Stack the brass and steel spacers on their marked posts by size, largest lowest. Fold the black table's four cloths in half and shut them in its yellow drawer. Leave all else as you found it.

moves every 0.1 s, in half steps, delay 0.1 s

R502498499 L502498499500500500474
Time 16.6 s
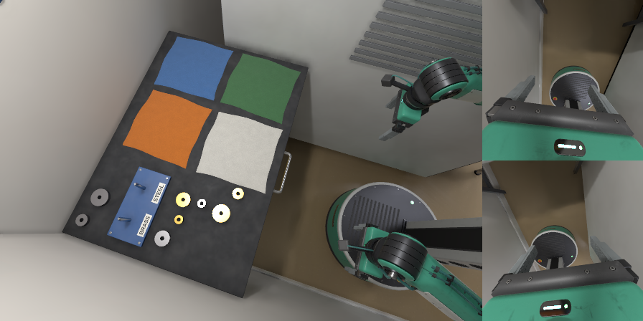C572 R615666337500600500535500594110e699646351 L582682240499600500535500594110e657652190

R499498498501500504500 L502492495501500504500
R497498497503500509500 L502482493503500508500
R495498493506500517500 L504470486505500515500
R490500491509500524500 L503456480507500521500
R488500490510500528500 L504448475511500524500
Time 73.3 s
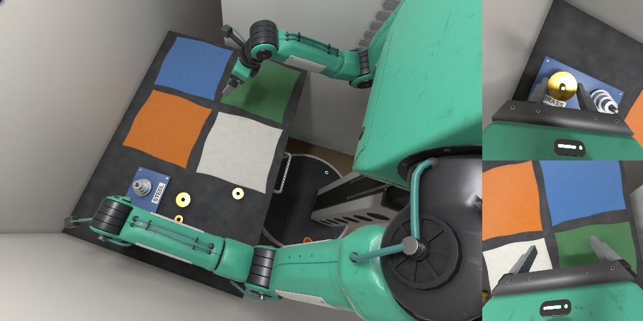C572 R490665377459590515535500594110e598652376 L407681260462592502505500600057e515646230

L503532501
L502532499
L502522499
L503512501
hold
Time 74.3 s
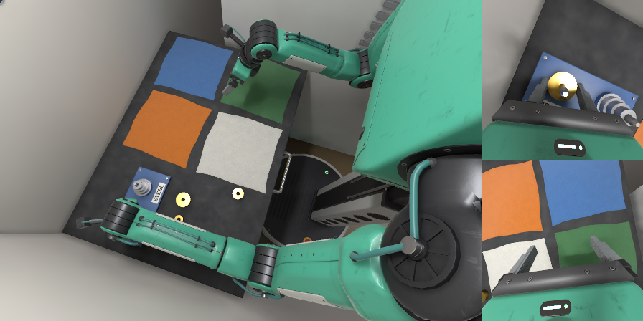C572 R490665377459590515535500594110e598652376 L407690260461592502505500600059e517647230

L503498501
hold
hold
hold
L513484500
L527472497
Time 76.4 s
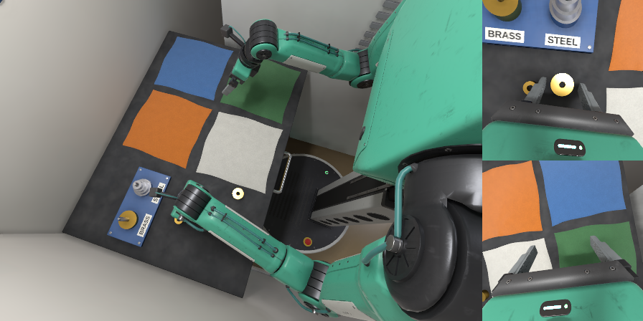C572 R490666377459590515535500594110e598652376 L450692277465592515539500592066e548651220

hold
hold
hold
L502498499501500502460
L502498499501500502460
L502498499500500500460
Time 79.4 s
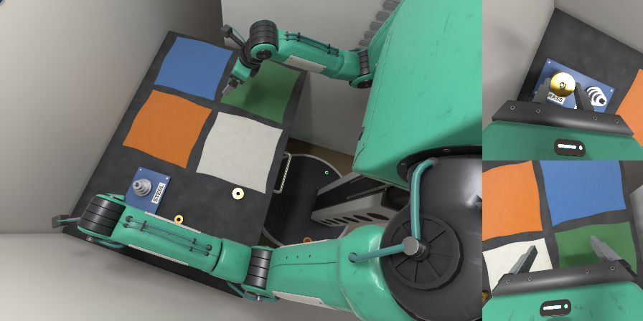C572 R490665377459590515535500594110e598652376 L407670260462592502506500600048e513645229

hold
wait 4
L503498501
L503502501
L504506501
L504508499
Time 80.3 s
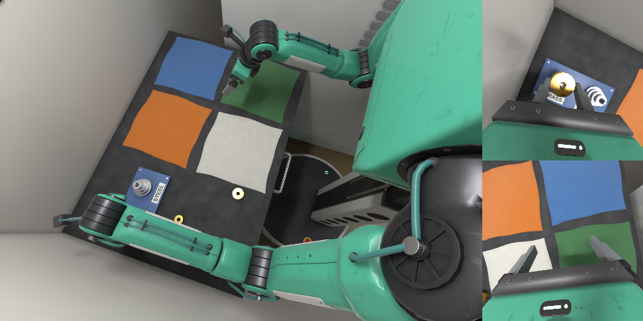C572 R490666377459590515535500594110e598652376 L408671260462592502506500600048e514646230

L502512499
L502514499
L503516501
L503518501
L503524501501500502500
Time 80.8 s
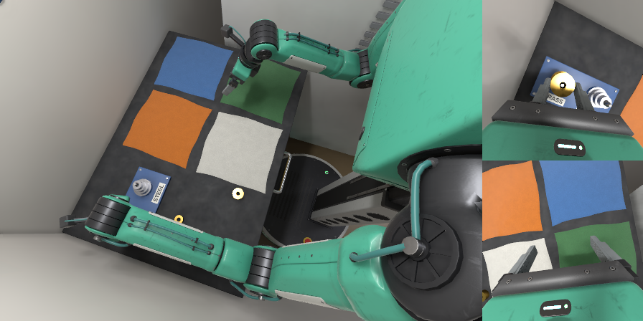C572 R490665377459590515535500594110e598652376 L408676260462592502506500600048e515646230

L503530501
L502534499
L502532499
L503524501
L503514501
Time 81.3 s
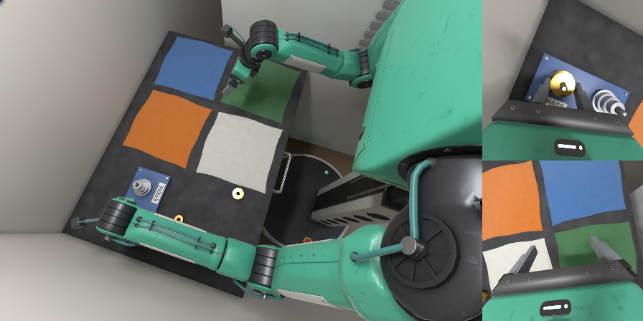C572 R490665377459590515535500594110e598652376 L408685260461592503506500600048e517647230

hold
hold
hold
L502498499500500500510
hold
hold
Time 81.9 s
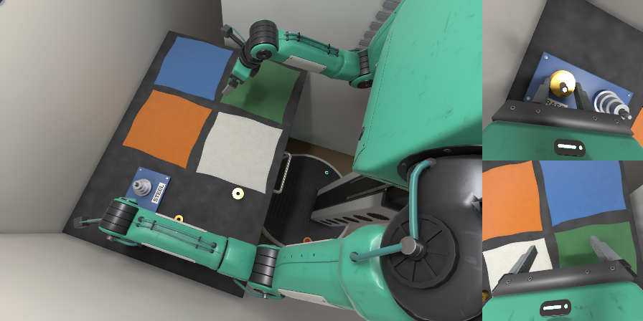C572 R490665377459590515535500594110e598652376 L408687260461592503506500600056e517647230

hold
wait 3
L513484500500500500495
L527472499
L548474498
L568482499
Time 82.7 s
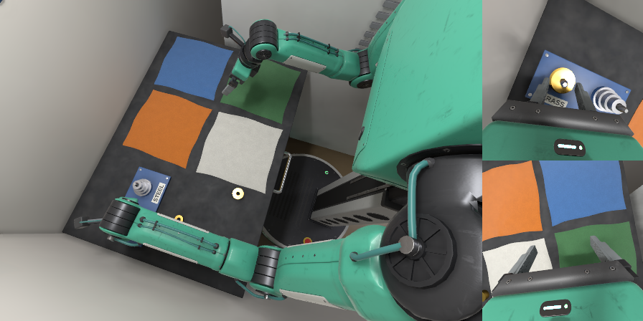C572 R490666377459590515535500594110e598652376 L410684260461592503506500600053e519648229

L582488505
L587492511
L588496520
L590500525
L589500528
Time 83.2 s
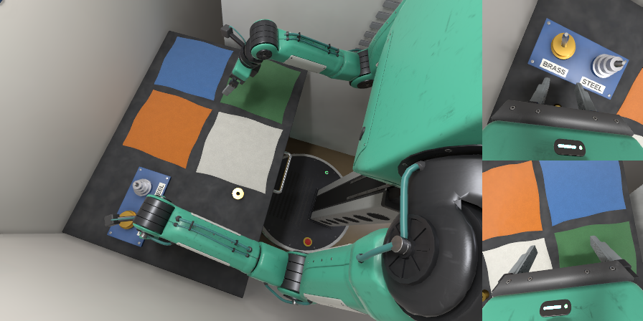C572 R490665377459590515535500594110e598652376 L432681262461592503506500600053e537651226

L587500529
L588500526
L589500528
L589498528
L589500528
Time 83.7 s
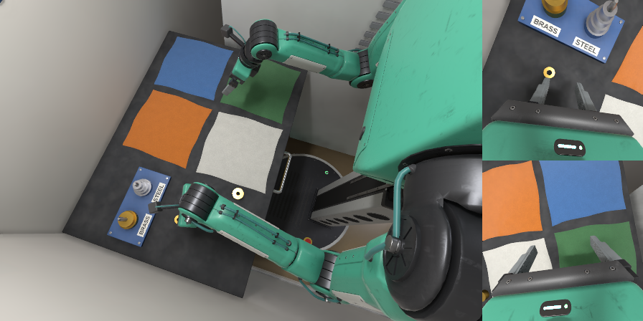C572 R490665377459590515535500594110e598652376 L456681269461592502506500600053e558652226

L589500528
L588500526
L587500529
L587500529e569480497
L582506526
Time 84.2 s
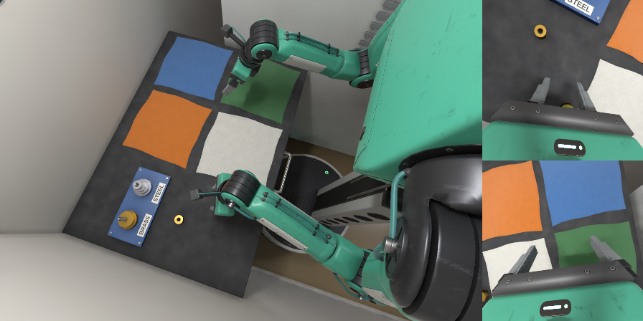C572 R490666377459590515535500594110e598652376 L479681277461592502506500600053e578648227

L571516521
L547532513
L524546506
L509546501
L504534499
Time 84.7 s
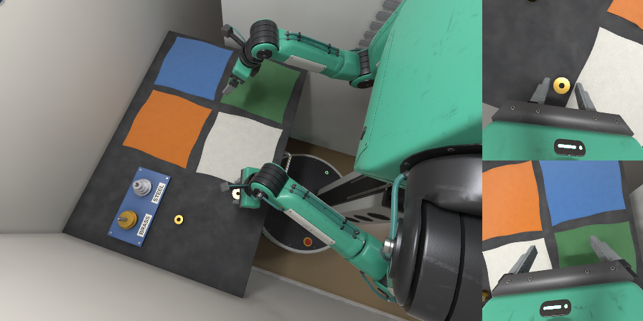C572 R490665377459590515535501594110e598652376 L495688282461592502506500600053e591643226

L501518497
hold
hold
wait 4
L499498498
hold
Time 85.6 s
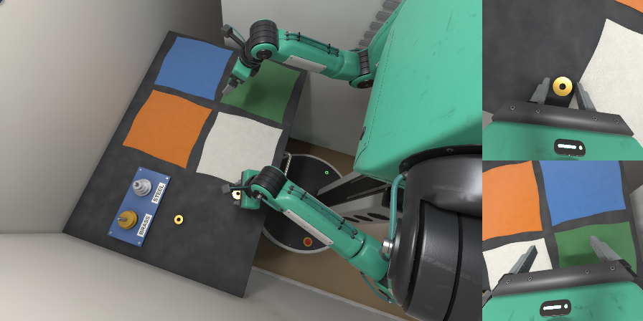C572 R490666377459590515535501594110e598652376 L495693282461592502506500600053e591643226

hold
hold
L502500499500500500460
L502500499500500500460
L502498499500500500460
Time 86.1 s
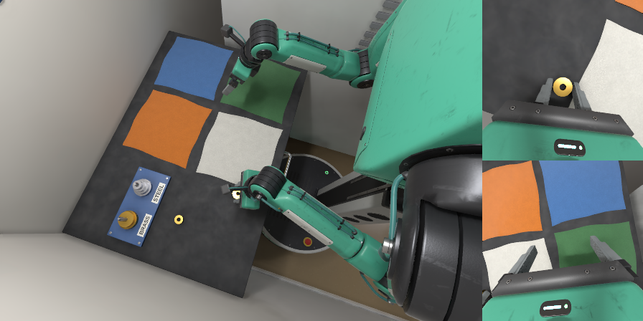C572 R490666377459590515535501594110e598652376 L495693282461592502506500600037e591643226

L501498497
hold
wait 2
L500480500
L497460499
L485446495
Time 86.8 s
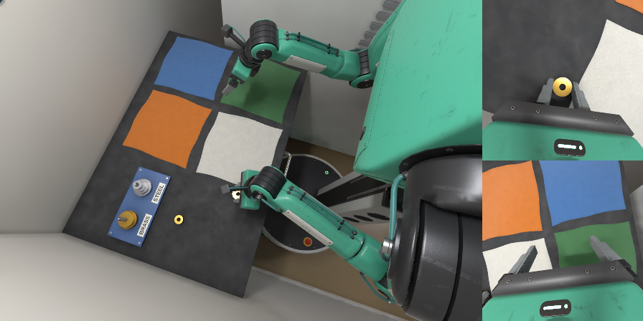C572 R490666377459590515535500594110e598652376 L494692282462592502506500600037e591643226

L469442492
L444454486
L419470480e423528504
L407480476
L406480474
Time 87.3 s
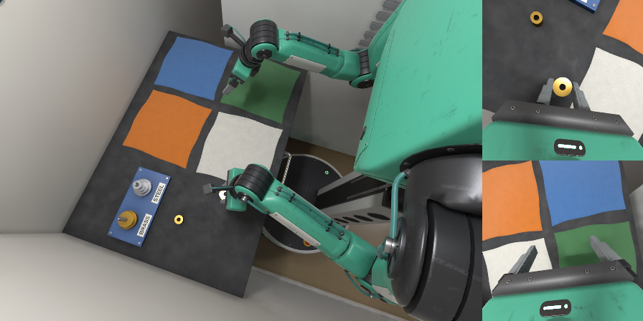C572 R490665377459590514535501594110e598652376 L482680279462592502506500600037e580648228

L408478475
L408478475
L408480475
L407480476
L407478476
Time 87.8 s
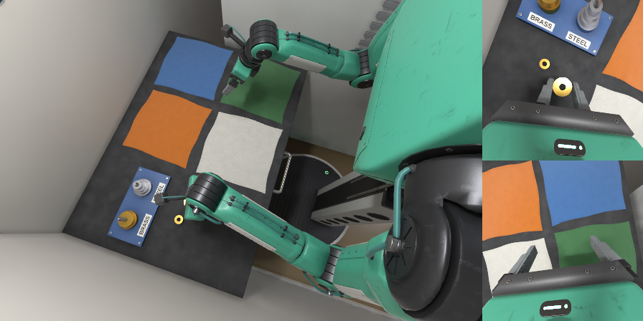C572 R490666377459590515535500594110e598652376 L456675272462592502506500600037e556652230

L407478476
L407480476
L408482475
L409486477
L409492477
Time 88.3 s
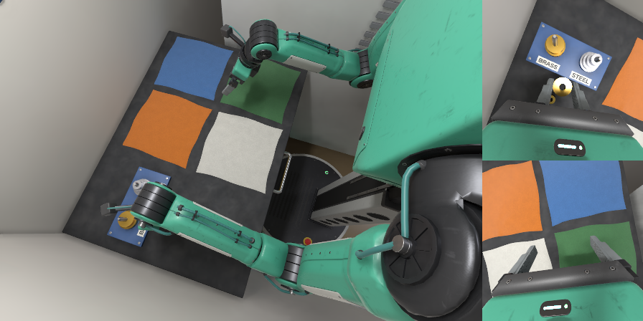C572 R490666377459590515535500594110e598652376 L430670266462592502506500600037e532651231

L418498478
L430502482
L448502487
L465500491
L483498495
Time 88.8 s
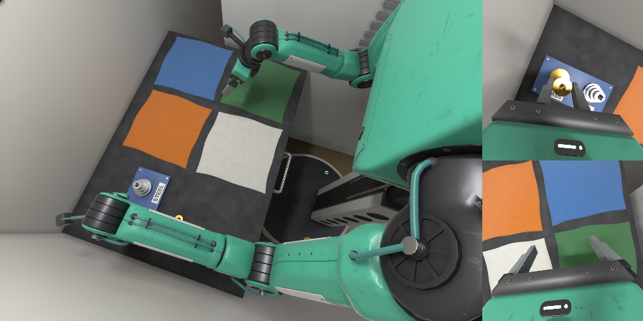C572 R490666377459590515535500594110e598652376 L409670261462593502506500600037e515646232

hold
hold
hold
hold
hold
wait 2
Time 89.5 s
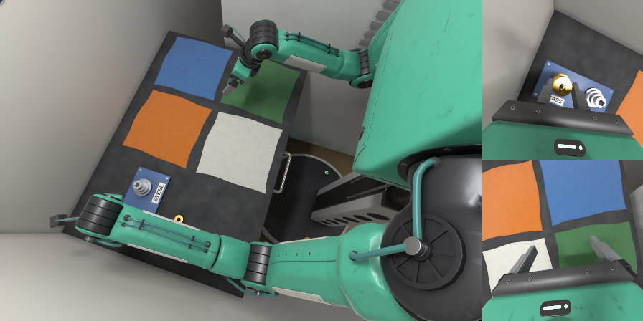C572 R490666377459590515535500594110e598652376 L406670260462592502506500600037e513646232

L504498501
L504502501
L504506501
L503510501
L503512501
L503514501
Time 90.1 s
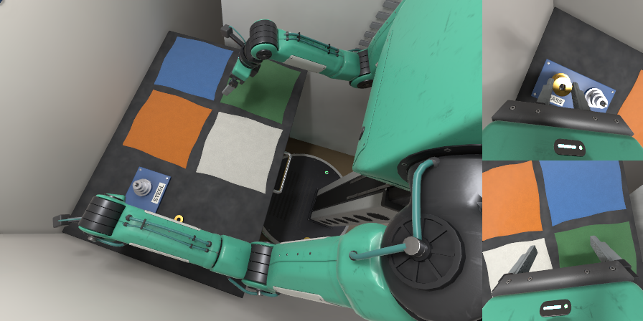C572 R490665377459590515535500594110e598652376 L406673260462592502506500600037e514646232

L502516499
L500520500
L501522502
L503524501
L503526501
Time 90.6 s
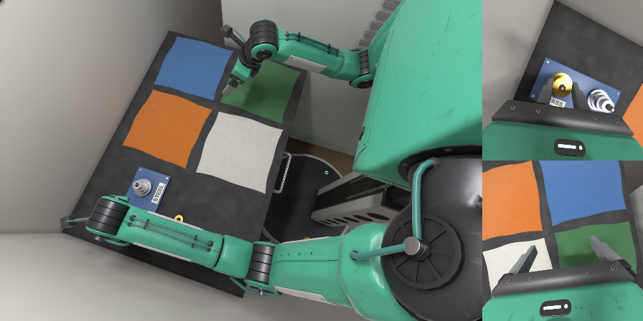C572 R490665377459590515535500594110e598652376 L407678260462592502506500600037e515646232

L503524501
L503512501
hold
hold
L503500501500500500512
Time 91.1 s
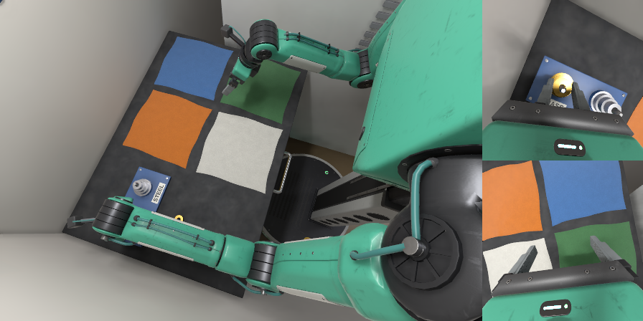C572 R490665377459590515535500594110e598652376 L407683260461592502506500600037e516647232

hold
hold
hold
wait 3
L512484498
L527474497
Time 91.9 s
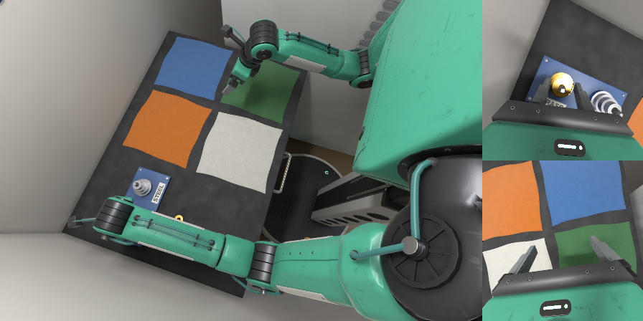C572 R490666377459590515535500594110e598652376 L407683260462592502506500600049e516647232

L548478498
L570490499
L582498498
L591504499500502500500
L592506503500504500500
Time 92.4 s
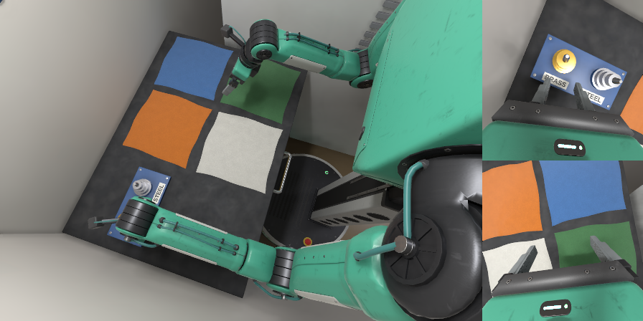C572 R490665377459590515535500594110e598652376 L423679260461592502506500600049e528650229

L591508506500506500500
L585514506500506500500
L576522505500504500500
L550538503
L524550502
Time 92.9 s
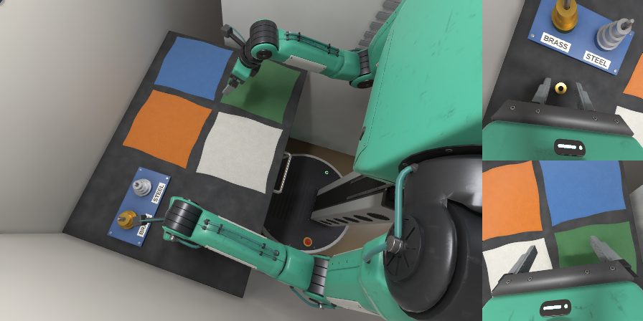C572 R490665377459590515535500594110e598652376 L446684261461592504510500599049e550652224

L509546501
L504534499
L502516499
hold
hold
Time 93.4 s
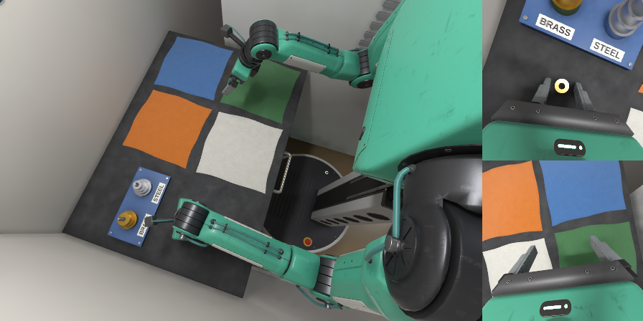C572 R490665377459590515535500594110e598652376 L447693261461592504510500599049e555652224

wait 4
L499500498
hold
L502498499
hold
hold
L502498499500500500460
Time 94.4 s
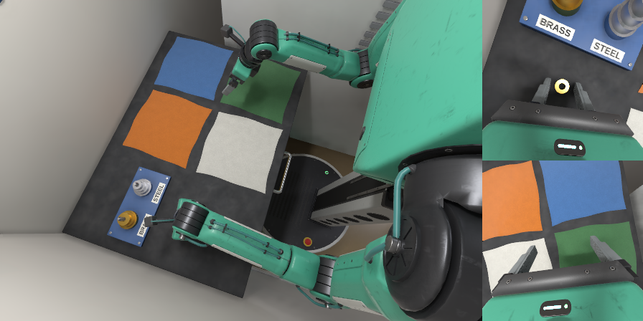C572 R490666377459590515535500594110e598652376 L447693261461592504510500599049e555652224

L502498499500500500460
L502498499500500500460
L503498501500502500474
hold
L500498500500500500500
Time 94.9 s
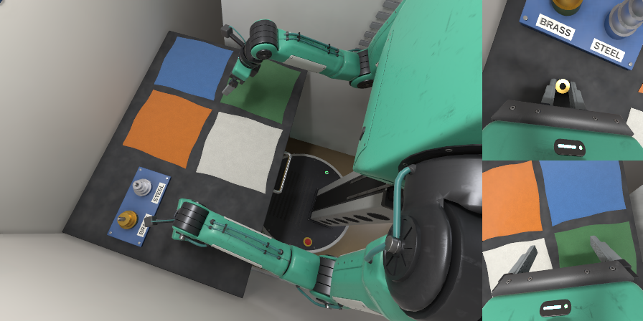C572 R490666377459590515535500594110e598652376 L447693261461592504511500599027e555652224

hold
hold
hold
L502480499
L497462499
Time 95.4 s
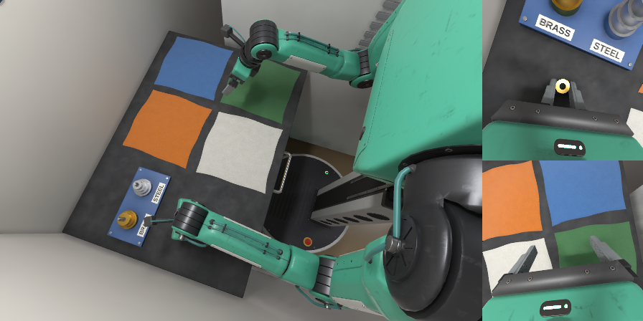C572 R490666377459590515535500594110e598652376 L447693261462592504511500599027e554652224

L489444500
L477436500500498500500
L455436499
L436444499500496500500
L425450499500494500500
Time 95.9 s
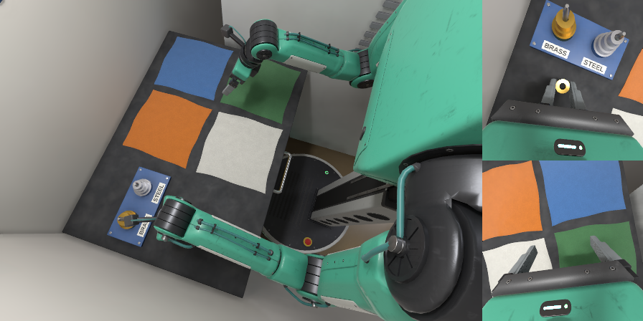C572 R490665377459590515535500594110e598652376 L439678261461592504509500600027e546652224

L423456498500494500500
L421468498
L418480497
L423492498
L434500498
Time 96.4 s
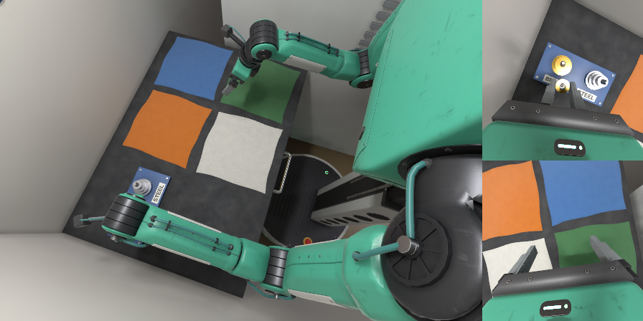C572 R490665377459590515535500594110e598652376 L417670260462592502506500600027e524649229

L451502498
L466500499
L484498502
L498498501
hold
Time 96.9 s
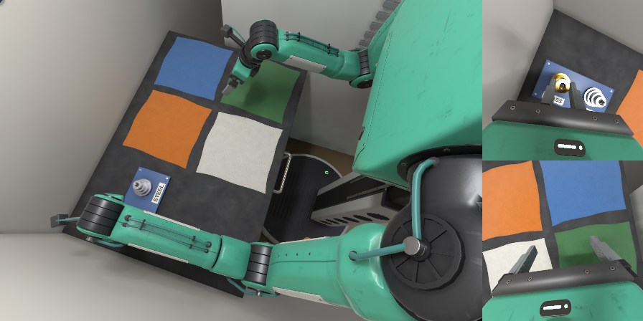C572 R490666377459590515535500594110e598652376 L406671260462592503506500600027e513646232

hold
hold
L502498499500498500500
hold
L503500501
L503504501
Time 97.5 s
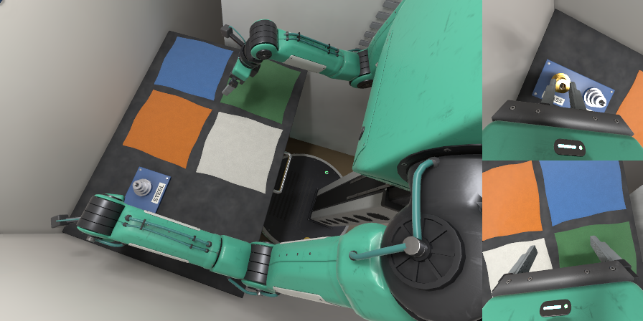C572 R490666377459590515535500594110e598652376 L407671260461592502505500600027e514646232

L504508499
L502512499
L502514499
L503516501
L501520502
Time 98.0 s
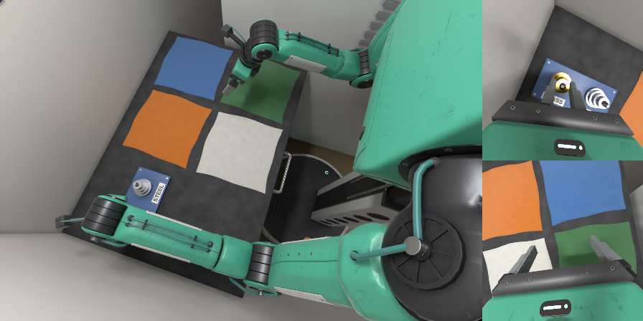C572 R490665377459590515535500594110e598652376 L407674260462592502505500600027e514646232

L498522501
L498522501
L498516501
L498508501
hold
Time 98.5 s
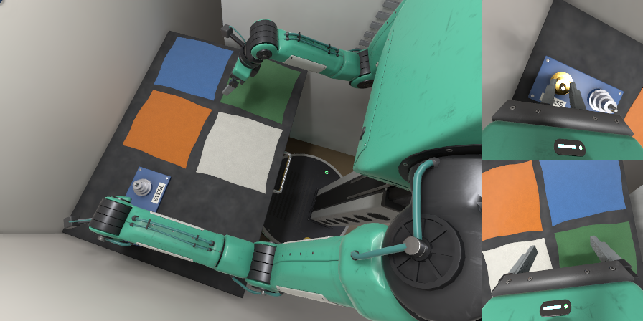C572 R490665377459590515535500594110e598652376 L407680260462592502505500600027e516647232

hold
L498498501501500502524
hold
hold
hold
hold
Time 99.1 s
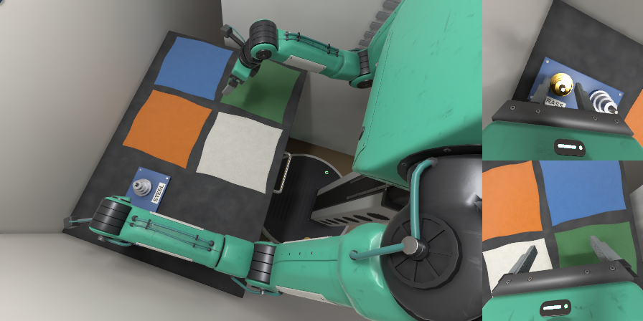C572 R490666377459590515535500594110e598652376 L406680260461592503505500600051e516647232

hold
hold
hold
L511484500
L523470498
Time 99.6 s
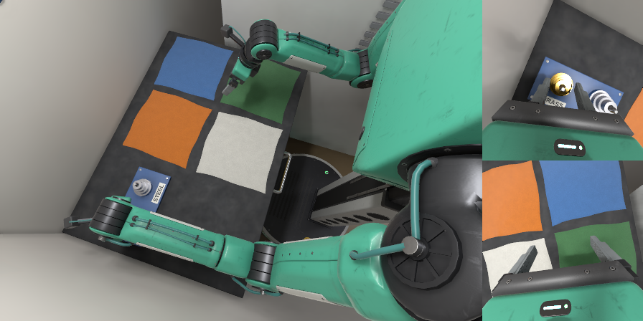C572 R490666377459590515535500594110e598652376 L407679260461592503505500600051e516647232

L539462497500502500500
L555462499500506500500
L569466503500508500500
L579474508499510498500
L581480518499514498500
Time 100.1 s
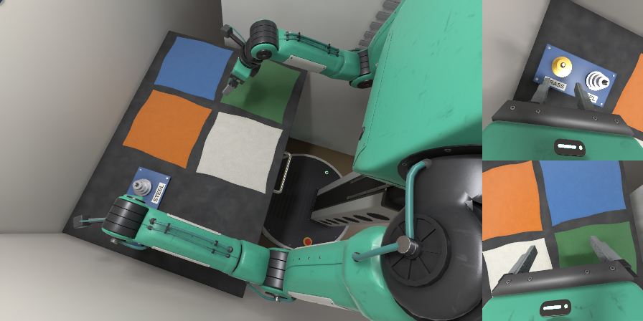C572 R490665377459590515535500594110e598652376 L421670260461592504510500600051e524649228

L580486529500516500500
L575490531500516500500
L563492528500514500500
L548494521500510500500
L533498516500506500500
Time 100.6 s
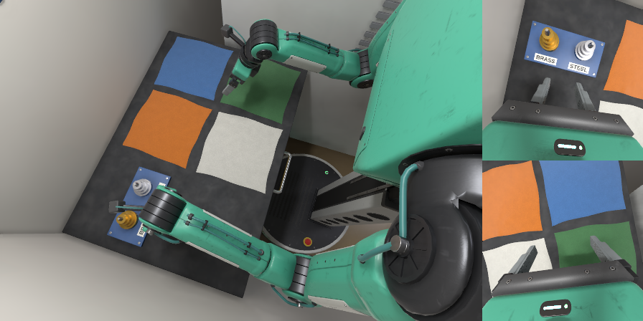C572 R490665377459590515535500594110e598652376 L440667267462592509523500597051e538651225

L517498507
L507498502
hold
hold
hold
B494500500
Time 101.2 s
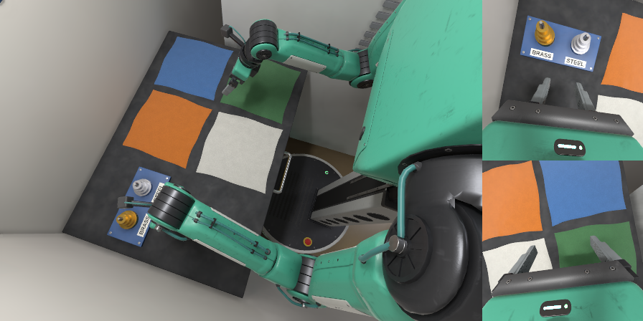C572 R490666377459590515535500594110e598652376 L443667269462592510525500597051e541651224

B482499500
L506496498500502500500 B469499499
B458499499
B449499499
B443499500
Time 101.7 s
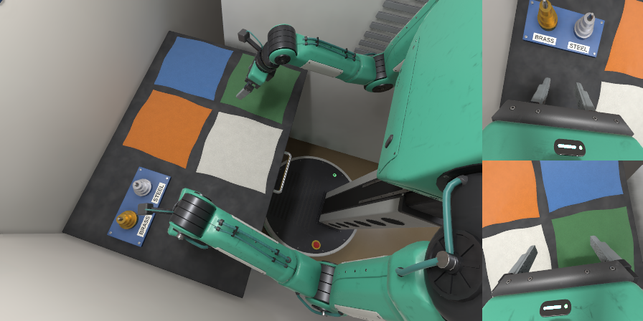C572 R505665372459590515535500594110e610652372 L457667264463592510526500597051e552651220

B439499500
B437499499
B438499499
B443498499
B450498500
